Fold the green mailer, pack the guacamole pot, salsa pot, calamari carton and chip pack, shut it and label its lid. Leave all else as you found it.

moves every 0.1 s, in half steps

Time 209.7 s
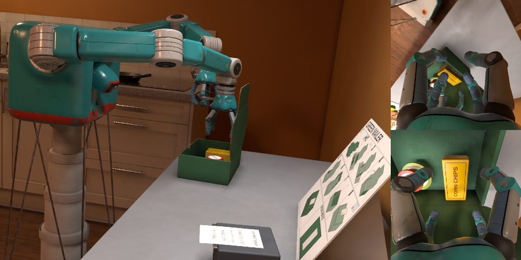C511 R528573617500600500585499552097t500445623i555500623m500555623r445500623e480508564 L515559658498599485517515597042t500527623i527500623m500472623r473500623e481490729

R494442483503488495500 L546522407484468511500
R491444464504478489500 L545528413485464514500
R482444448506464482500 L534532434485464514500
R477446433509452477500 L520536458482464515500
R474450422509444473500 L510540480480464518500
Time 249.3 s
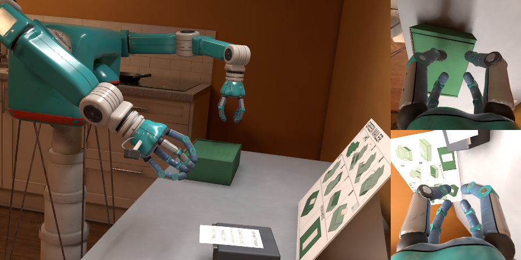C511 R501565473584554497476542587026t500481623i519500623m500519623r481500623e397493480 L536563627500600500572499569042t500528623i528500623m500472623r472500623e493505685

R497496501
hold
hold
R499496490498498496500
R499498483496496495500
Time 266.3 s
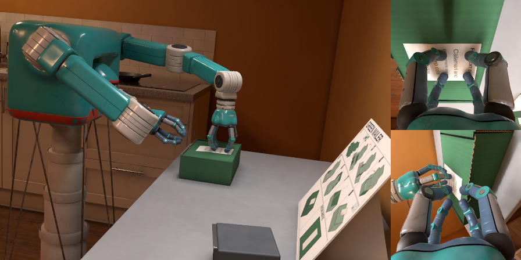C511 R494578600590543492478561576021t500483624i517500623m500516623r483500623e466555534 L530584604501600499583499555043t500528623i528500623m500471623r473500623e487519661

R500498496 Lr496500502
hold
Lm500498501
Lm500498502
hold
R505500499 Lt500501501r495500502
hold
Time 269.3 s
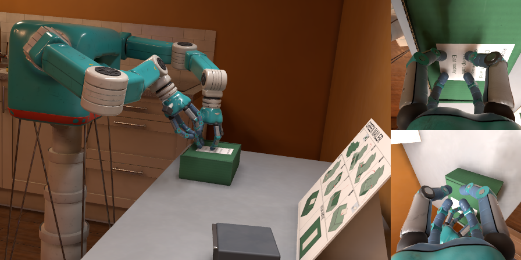C511 R505567568563578502456534583021t500483624i517500623m500516623r483500623e452532497 L518583606500600500583500555042t500528623i528500623m500472623r472500623e491517672

R495496501
hold
hold
hold
L500500500
L500506500
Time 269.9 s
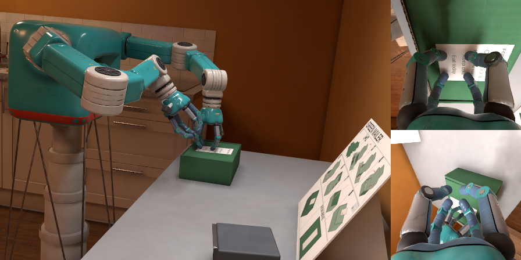C511 R505566568563578502456534583021t500483624i517500623m500516623r483500623e452532497 L518584606500600500583500555042t500528623i528500623m500472623r472500623e491517672

L497510501
L496514502
L496514502r500500501
hold
Lt500499500i496500499m500504499r502500500
Lt500495499i490500497m500509497r508500498
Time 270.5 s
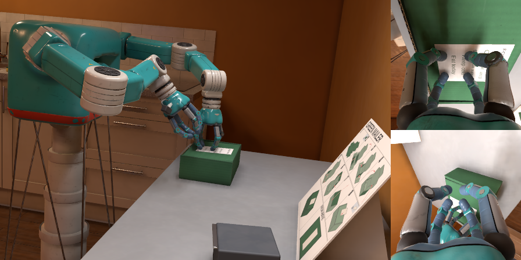C511 R504566568563578502456534583021t500483624i517500623m500516623r483500623e452532497 L518584606501600499583499555040t500527622i527500623m500474623r472500622e491517672

Lt500491497i485500495m500515495r513500496
hold
Lt500503501i507500502m500493502r495500502
R494494494500500504500t500493499i507500500m500507500r493500500 L494494499t500515504i519500504m500481504r483500504
R487486487503502511500t500485499i515500500m500516500r485500500 L496464500t500528504i527500504m500473504r475500504
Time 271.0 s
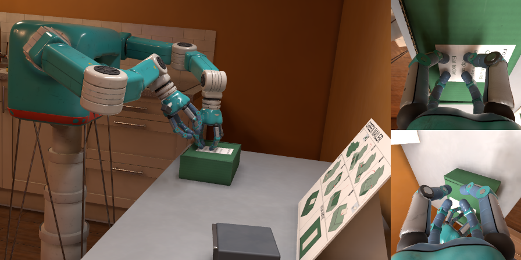C511 R504566567561579502455533583026t500480623i519500623m500519623r481500623e452531497 L518584606500600500583500555043t500530623i527500623m500473622r473500622e491517672

R481482484505502515500t500479500i522500500m500522500r478500500 L500442500t500528501i522500501m500478501r474500501
R478480482506502517500 L498438499t500513499i514500500m500486500r485500500
R479480480505504519500 L495448504502498501500t500501500r493500500
R479482480505504519500 L496458511502496501500t500496500r499500500
R479482480506502517500 L490468520500494500500
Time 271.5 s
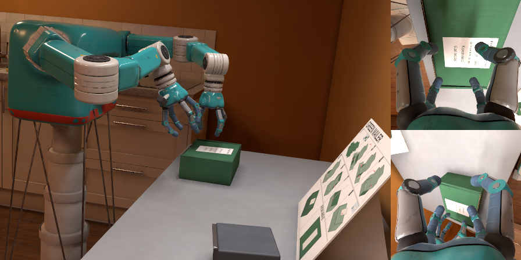C511 R498562562546588505453520586065t500461624i539500624m500539623r461500623e449525493 L518570608500600500582500557076t500546623i544500623m500456623r455500623e492510674

R479482480506502517500m500501500 L482470531500488500500t500498500
R483484485503502514500 L474470543500482500500t500499500e510474553
R491490495500502507500e496492495 L470472554500478500500e508472565
L464476567500474500500e504474575
L458478578500468500500
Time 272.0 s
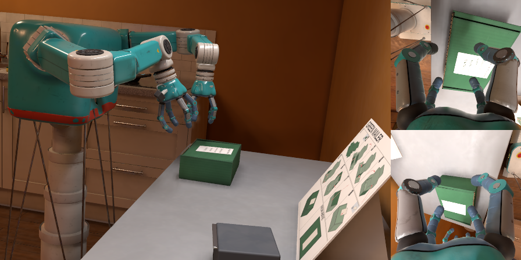C511 R495560560539592506453514587065t500461624i540500624m500539623r460500623e446522491 L509563623500600500569500572075t500545623i544500623m500456623r455500623e493503690

L452478588500464500500
L446480598500460500500
L443484608502456501500
L439486615502454501500
L433490623502450501500e449476621
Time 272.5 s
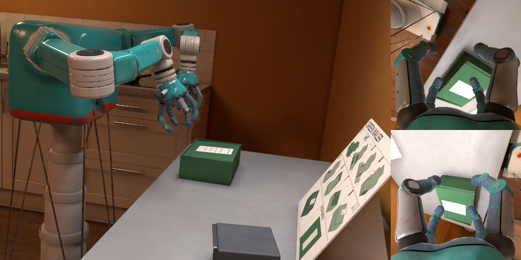C511 R495559560539592506453515587065t500461624i540500624m500539623r460500623e446522491 L494559652500600500534500594075t500545623i544500623m500456623r455500623e488498720

L428492632502446501500
L440494609500456500500
L468496553499478502500
hold
L501498498
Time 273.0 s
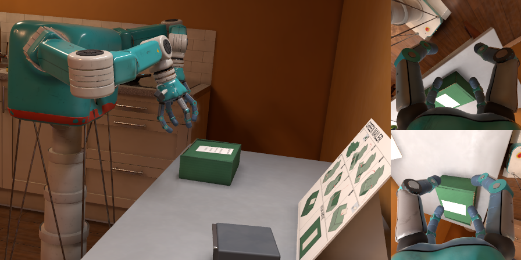C511 R495559559539592506453515587065t500461624i540500624m500539623r460500623e446522491 L484559669500600499509501600075t500545623i544500623m500456623r455500623e475495741

hold
hold
hold
hold
hold
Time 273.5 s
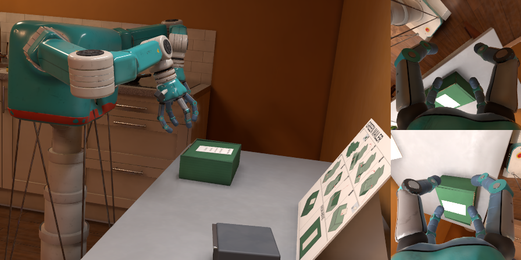C511 R495559560539592506453515587065t500461624i540500624m500539623r460500623e446522491 L484559670499600500509500600075t500545623i544500623m500456623r455500623e475495741

hold
hold
hold
hold
hold
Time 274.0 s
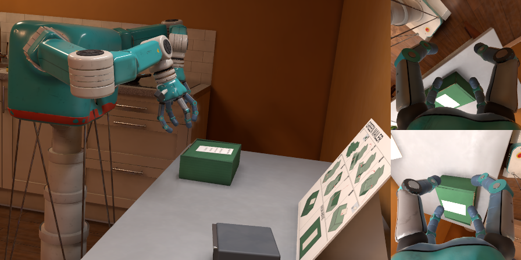C511 R495559560539592506453515587065t500461624i540500624m500539623r460500623e446522491 L484559670500600500509500600075t500545623i544500623m500456623r455500623e475495741

hold
hold
hold
hold
hold
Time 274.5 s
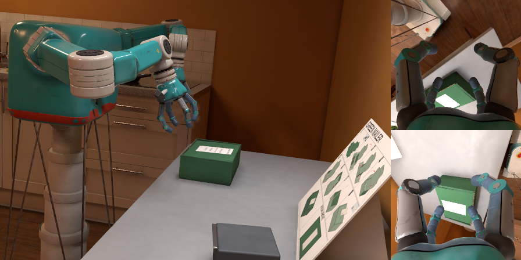C511 R495559560539592506453515587065t500461624i540500624m500539623r460500623e446522491 L484559670500600500509500600075t500545623i544500623m500456623r455500623e475495741

done
